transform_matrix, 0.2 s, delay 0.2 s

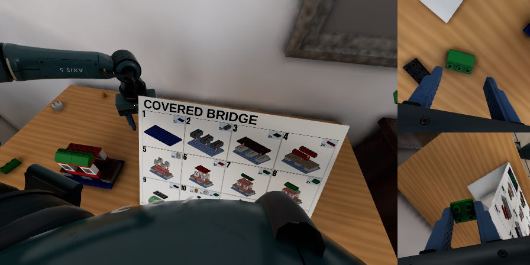R 440 -205 332, 1 1 -100, -99 16 -1, 31. L 406 343 73, -1 1 -100, -59 81 1, 60. Base. Head 22 50. Camera 101 28 513, 59 24 -77, 37 -93 0
right matrix: -0.161 -0.987 0.007 0.440 -0.987 0.161 0.006 -0.205 -0.007 -0.006 -1.000 0.332; gripper: 0.031
left matrix: -0.805 -0.593 -0.005 0.406 -0.593 0.805 0.008 0.343 0.000 0.009 -1.000 0.073; gripper: 0.060
base: 0.000 0.000 0.000
head: 0.380 0.878

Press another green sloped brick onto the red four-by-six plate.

right matrix: -0.161 -0.987 0.007 0.440 -0.987 0.161 0.007 -0.205 -0.008 -0.005 -1.000 0.332; gripper: 0.000
left matrix: -0.832 -0.555 -0.004 0.409 -0.555 0.832 0.001 0.337 0.003 0.003 -1.000 0.058
head: 0.379 0.878
